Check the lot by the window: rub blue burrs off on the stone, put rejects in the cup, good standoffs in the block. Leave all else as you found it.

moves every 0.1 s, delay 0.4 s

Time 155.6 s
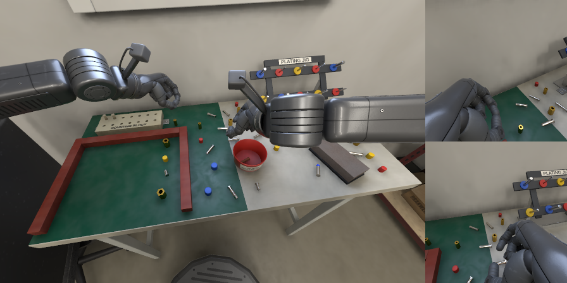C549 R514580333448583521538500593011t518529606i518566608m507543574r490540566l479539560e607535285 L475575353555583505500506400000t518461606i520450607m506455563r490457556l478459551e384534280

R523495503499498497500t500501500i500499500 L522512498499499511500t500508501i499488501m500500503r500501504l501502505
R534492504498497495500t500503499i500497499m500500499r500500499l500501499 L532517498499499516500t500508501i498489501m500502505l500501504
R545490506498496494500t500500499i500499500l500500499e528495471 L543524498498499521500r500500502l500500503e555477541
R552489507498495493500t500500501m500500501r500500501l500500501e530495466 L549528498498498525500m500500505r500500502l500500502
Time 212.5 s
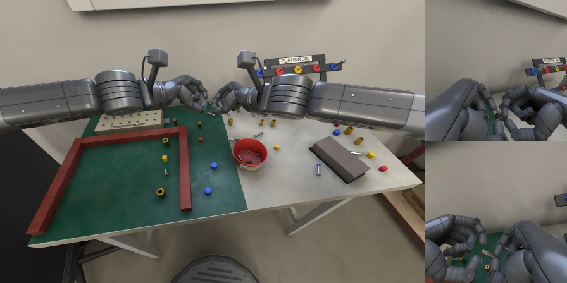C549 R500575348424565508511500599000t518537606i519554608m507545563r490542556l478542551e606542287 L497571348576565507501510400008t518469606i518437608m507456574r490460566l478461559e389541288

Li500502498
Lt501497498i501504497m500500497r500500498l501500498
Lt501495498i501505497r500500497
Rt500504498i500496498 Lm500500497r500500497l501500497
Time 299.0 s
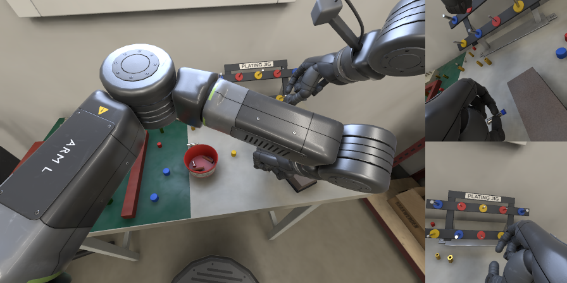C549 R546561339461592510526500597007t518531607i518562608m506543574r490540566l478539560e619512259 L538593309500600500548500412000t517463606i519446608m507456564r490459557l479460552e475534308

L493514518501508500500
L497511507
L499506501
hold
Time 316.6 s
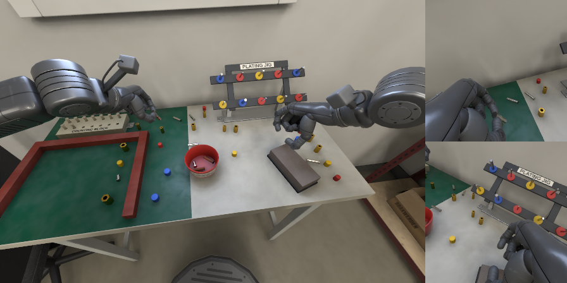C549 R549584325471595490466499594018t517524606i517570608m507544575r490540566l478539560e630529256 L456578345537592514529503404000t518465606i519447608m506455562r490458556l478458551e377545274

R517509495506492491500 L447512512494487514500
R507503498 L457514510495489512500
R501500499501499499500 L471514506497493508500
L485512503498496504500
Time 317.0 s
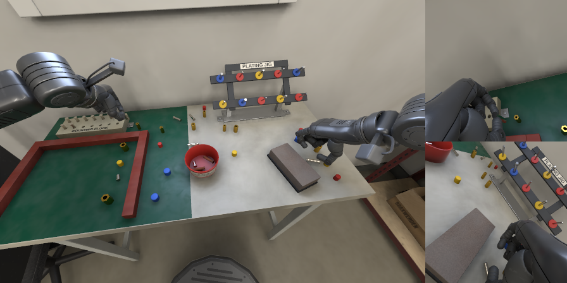C549 R570594321505600504441500581018t517524606i517570608m507544575r490540566l478539560e636535245 L428582350511598513548506412000t518465606i519447608m506455562r490458556l478458551e375544270

L494508501
L499503499
hold
hold
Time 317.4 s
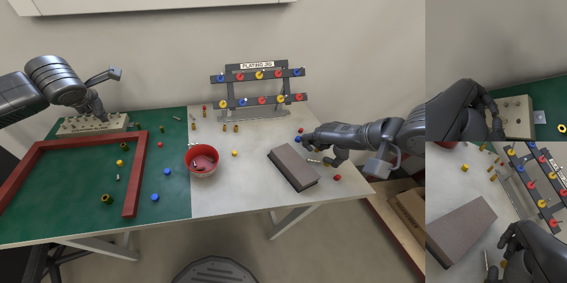C549 R574596321510599509437500578018t517524606i517570608m507544575r490540566l478539560e637537241 L412588353496600507558508419000t518465606i519447608m506455562r490458556l478458551e375545270

hold
R500503499 L500499500501500500500
R501509499 L499500500502500499500
R501513499 L499503499502500498500
R500514499500501500500t500502500i500497500 L499505499502500498500
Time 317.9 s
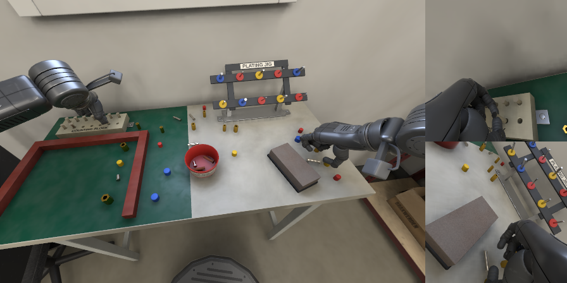C549 R574596320510599508438500578018t517524606i517570608m507544575r490540566l478539560e637537241 L411590353496600506559507420000t518465606i519447608m506455562r490458556l478458551e375546270

R500512499t501505500i501495500 L499507499
R500507499i501495500 L499508499t500496498i501504497
R500503499i501495500 L500507499t500499499i500502499
Ri500495500 L500505499t500501500i500499500
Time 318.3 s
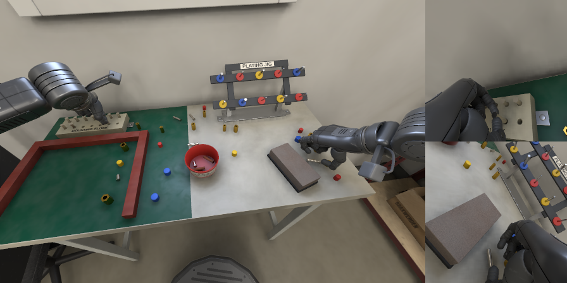C549 R574599321510599508438500578018t517524606i517570608m507544575r490540566l478539560e637538242 L411591353497600508559508420000t518465606i519447608m506455562r490458556l478458551e374546269

Rt500501500i500495500 L500502499t500501500
Rt500502500i500496501 Lt500502500i500498500
Rt500504500i500496501 Lt500503500i500498500
Rt500504500i500496501 Lt500506500i499493499m500501502r500501501l500501501
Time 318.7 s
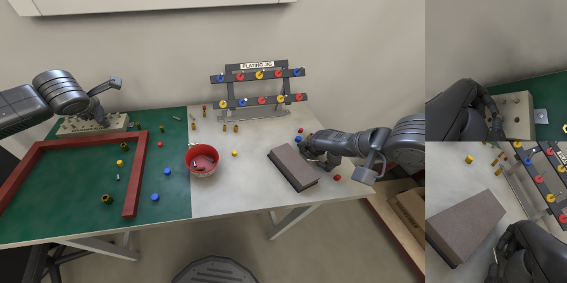C549 R574603321510599508438500579011t517528606i518565607m507544575r490540566l478539560e637539243 L411594353498600509559508420000t517465606i519447608m506455562r490458556l478458551e374548269

Rt500504500i501495500 L501496499t500504500i499493499m500501505r500503503l500500503
Rt500503500i501495500 L501492499t500501500i499495500m500500506r500501506l500501503
Rt500503500i501495500 L500485499t500498500m500500506r500501505l501503504
Rt500500499i500499500 L500480499t500497500m500500506l501502504
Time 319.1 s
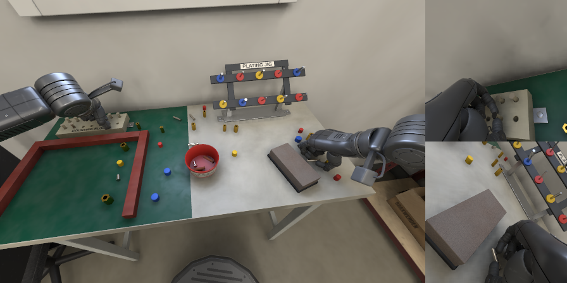C549 R574603321510599508438500579007t517530606i518560607m507544575r490540566l478539560e637539243 L411595353498600509559508420002t517467606i519445608m506455562r490458556l478458551e374548269

Rt500502498i500498498m500500498r500500498l501500498 L500479499t500498500m500500502r500500502l501501504
Rt501504497i501496497m500500497r500500497 L501483499m500500502r500500502e500493500
Rm500500497r500500497l501501497 L501489499m500500502r500500502
R501500499t501504498i501496499m500500497r500500497 Lr500500502l500500501
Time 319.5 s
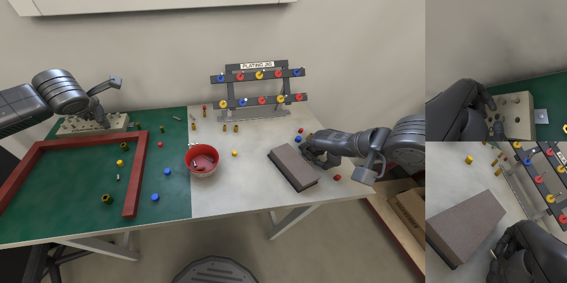C549 R574603321510599509438500579000t518535607i519556608m507544575r490540566l478539560e637539243 L411592353498600509559508420009t517471606i518438608m506456569r490460561l478460555e374547269

R501498499m500500497r500500497l501501498 Lm500500502r500500502l500500501
R500495499m500500497r500500497l500500498
R500489499t501504499i500496499m500500497r500500497l500500498
R500482499t501505499m500500497l500500498
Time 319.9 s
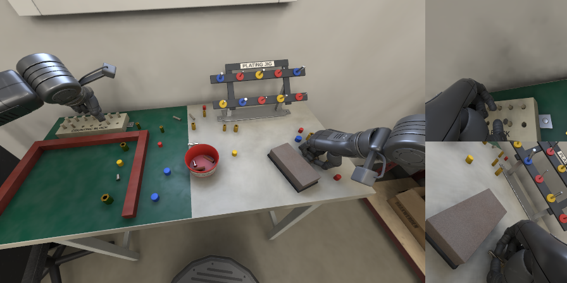C549 R574603321510599508438500579000t518536605i520554606m507544572r490540563l479539557e637539243 L411586353498600509559508420007t517469606i518437608m506456572r490460564l479461559e374545268

R500472499t500504499m500500497r500501497l500501498
R499464499500499500500t500502499i500498499m500500497l500501498
R493463498500494500500t500501499m500501499r500502499l500501499
R485469496499488501500i500498499m500500501r500501501l500500501
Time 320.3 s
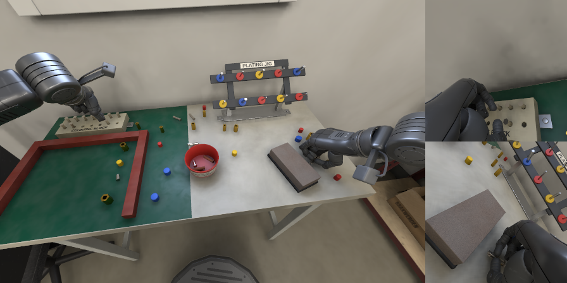C549 R574601321510599508438500579000t518536605i520554607m507544568r490540560l479540554e637539242 L411586353498600509559508420007t517469606i518437608m506456574r490460566l479461559e374545268

R473483495498479502500
R463496493498470502500m500500502r500500502
R455507492497464502500e487494534
R451511491496461502500t501502500l501500501e483497542
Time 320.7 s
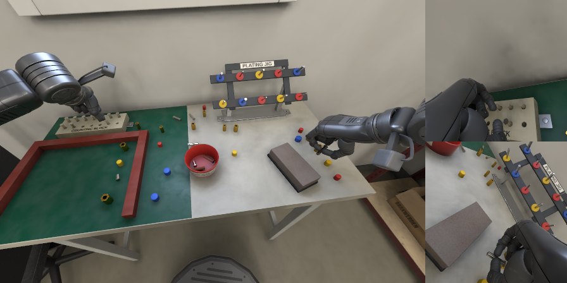C549 R573588320510599509436500577000t518536606i519554607m507544565r490541557l478541552e637536241 L411586353498600509559508420007t517469606i518437608m506456574r490460566l479461560e374545268

R449513491496460502500t501503500i501497499l501500500e477500549
R449514490496459502500t501504499i501496498m500500499r499500499e472506552
R450514490496460501500m500500498r499501498l500500498e467508553
R453515490497462500500t500505498i500495497m500500497r500501497e462509551
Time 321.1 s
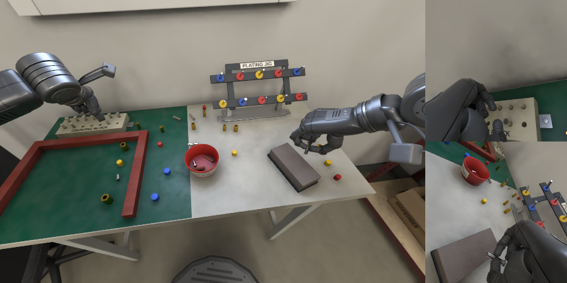C549 R558585318505600508412500547000t518536605i519554607m507544567r490542559l478541553e633533250 L411586353498600509559508420007t517469606i518437608m506456574r490460566l479461560e374545269

R461516491497468500500i501495497l500501498
R471516493498477500500t500505497m500501498
R484515495499486500500t500506497i501494497r500500499
R493512497500493500500
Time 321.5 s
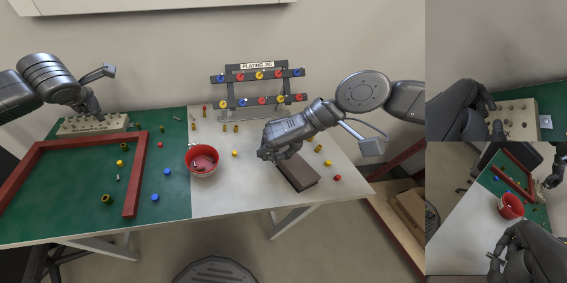C549 R538592314500600503400500492000t518536606i519554608m507544566r490542559l479541553e622535271 L411586353498600509559508420007t517469606i518437608m506456574r490460566l479461560e374545268

R499506499t500504499i500496498
Rt501502499i501497498m500500501r500500501l500500501
Rm500499502r500499502l500499502
Rm500499503
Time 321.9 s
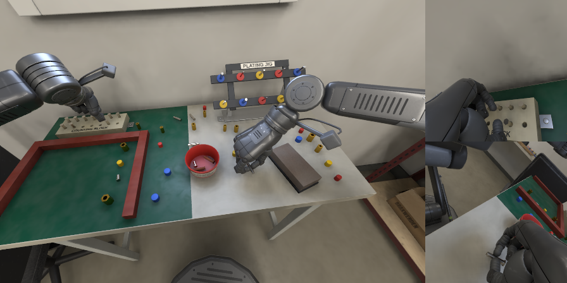C549 R525597311500600500409500459000t518536606i519554608m507545563r490543557l478542551e610539284 L411586353498600509559508420007t517469606i518437608m506456574r490460566l479461560e375545268

Rm500499503r500499502l501499502
R501501499 L505498498501501499500t500503500i500497500
R501503499 L513495496502503497500
R501504499t500501499i500498499 L527492493503507495500
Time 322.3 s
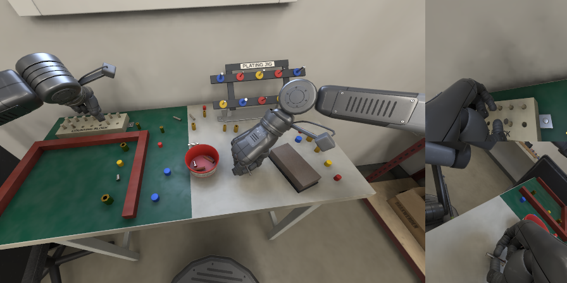C549 R524600311500600499410500456000t518536606i519554608m507545564r490542557l478541552e609540285 L411586353498600509559508420007t517469606i518437608m506456574r490460566l479461560e374545268

R501504499t500500501i500499500m500500499r500500499l500500499 L542488490505510492500
R501503499t500499500i500501500 L555485486506513489500
Rt500498500i500502500 L561483485507515487500
Rt500497500i500503500 L565483484506516486500e503496507
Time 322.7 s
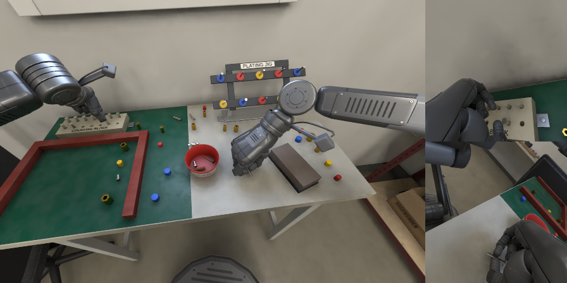C549 R524601311500600499410500456000t518536606i519554608m507544567r490541559l479540554e609541285 L413585353500599510558508419010t517471606i518435608m506456574r490460566l479461560e374545268

Rt500497500i500503500 L567482483505516485500e505494510
Rt500495501i499507500m500500503r500500502l500500502 L567482483504516484500e508493513
Rt500497500m500500506l500499504 L567481484504517484500
R501498499t500499500m500500506 L566482484503517484500
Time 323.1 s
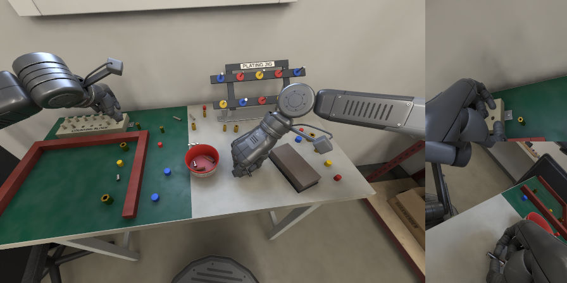C549 R524602311500600499410500456000t518535606i519555608m507544566r490541559l478540553e609541285 L433580349516597517545508411011t517471606i518434608m506456574r490460566l479461560e375545269

R501495499m499500505r500500502l500500503 L566483484502516484500
R501490499500503500500t500501500 L566484484501516484500e519497525
R500485499500508500500r500500502l501500502 L563486485500515485500e522496526
R501482499500516500500t499497500i499503500m500500501r500500502e509483489 L555490487500512488500
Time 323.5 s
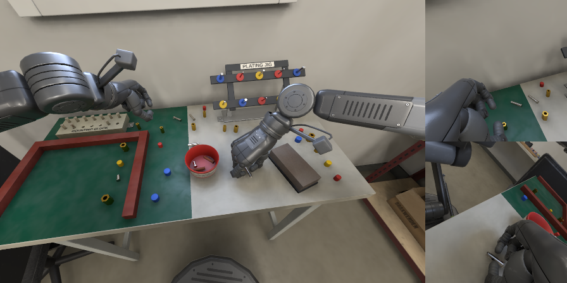C549 R524602311500600500410500456007t518530607i518561608m507544569r490541560l478540555e609541285 L461573343540590517525507403011t517471606i518434608m506456574r490460566l479461560e378542275

R501481499500525500500 L545497490500509491500
R502480499500533500500r499500502l500500501 L533503493500506494500
R501481498500538500500e513470476 L519506495
R501481498501540501500e507461475 L508505497
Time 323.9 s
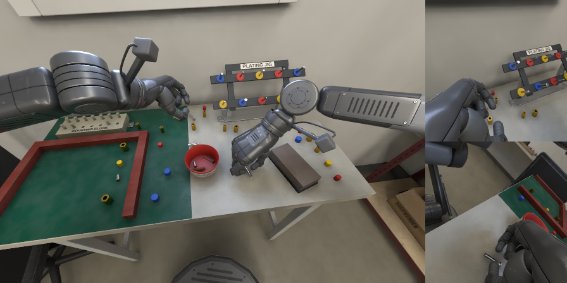C549 R524599311500600499408500460007t518531607i518563608m506543574r490541562l478540558e610539284 L489567337561579507504506400011t517471606i518434608m506456574r490460566l479461560e385541284

R501481498501540501500r500499501 L502502498
R501483498500539500500
R501483498499538500500
R501486498499537500500
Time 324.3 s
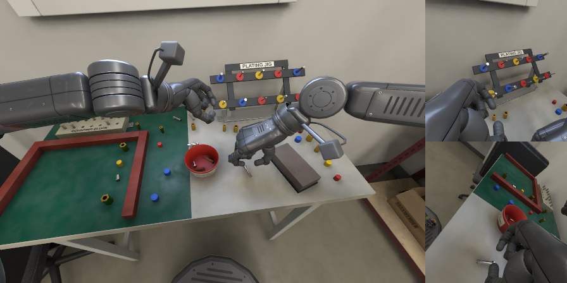C549 R525593311501600499400500495012t517528607i517566608m506543574r490541564l479539559e615529276 L503567334568573501495506400011t517471606i518434608m506456574r490460566l479461560e392542292

R501492498500536500500e487475493
R501496498500536500500e492494504
R502503498500538501500e487498512
R502508499500540500500
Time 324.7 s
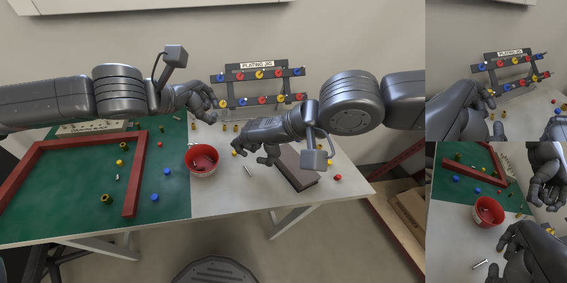C549 R525585310500600500416500554012t517528607i517566608m506543574r490540566l478539560e613511267 L504568333568573501495506400011t517471606i518434608m506456574r490460566l479461560e393543293

R500512498500541500500
R500514497500542500500e457489524
R500515497500542500500e453490524
R501515497500542500500e451494523
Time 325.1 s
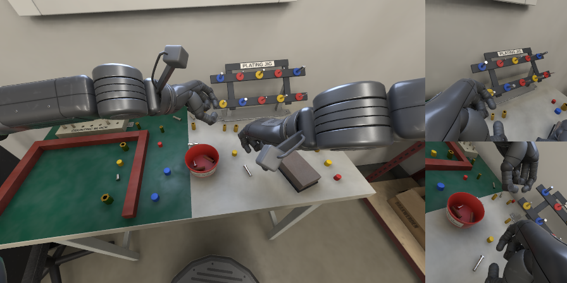C549 R526583310500600500453500588012t517528607i517566608m506543574r490540566l478539560e608504267 L504568334568573501495506400011t517471606i518434608m506456574r490460566l479461560e393543293

R501514497501540500500
R501514497501537500500e466511524
R501510497500528500500e483521523
R501507498499520500500e495524520
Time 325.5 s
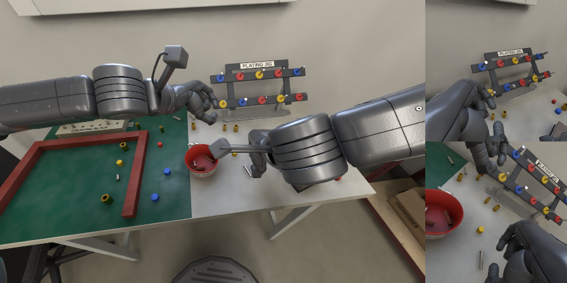C549 R526589309500600500509500600012t517528607i517566608m506543574r490540566l478539560e592500276 L504568334568573501496506400011t517471606i518434608m506456574r490460566l479461560e393543293

R501503499500511500500e499518513
R501501499
R501499498500501500500
hold
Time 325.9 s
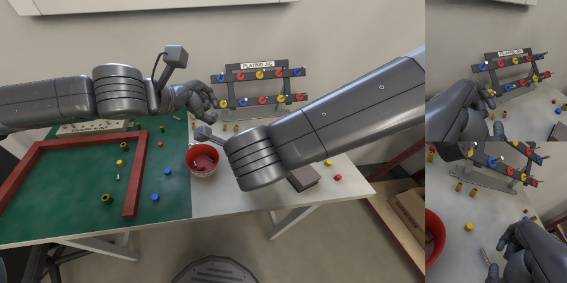C549 R527595309500600501556500583012t517528607i517566608m506543574r490540566l478539560e578504285 L504568334568573501496506400011t517471606i518434608m506456574r490460566l479461560e393543293

hold
R500504500500501500500 L500501500500500495500
R500510500500503500500 L498503499499500490500
R500514499500504500500e497515510 L496505499498500485500
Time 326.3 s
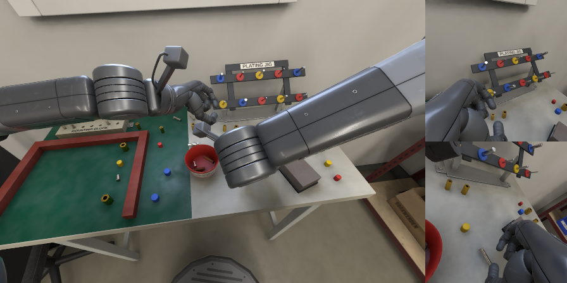C549 R527596308500600500564500577012t517528607i517566608m506543574r490540566l478539560e578508288 L504568334568573501495506400011t517471606i518434608m506456574r490460566l479461560e393543293

R501514499501504500500t500503500i500497500e502521512 L496506499498500482500
R501512499t501505500i501495500e502519510 L497506499499499483500
R501507499i501495500 L498504498499499487500
R501503499t500503500i501494500 L500502498500500493500
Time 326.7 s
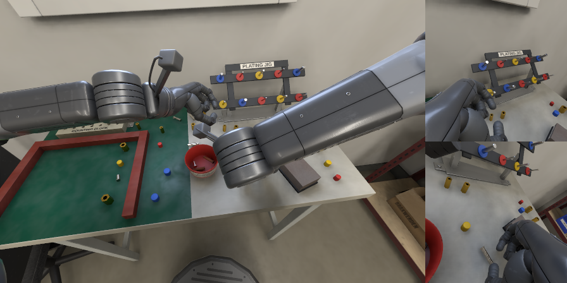C549 R527598309500600500566500575012t517528607i517566608m506543574r490540566l478539560e577510289 L504569334573569501496506400011t517471606i518434608m506456574r490460566l479461560e391545291

Ri500495500 L500499498500500497500
Rt500502500i500495500 L501499499
Rt500502500i500495500
Rt500503500i501495500
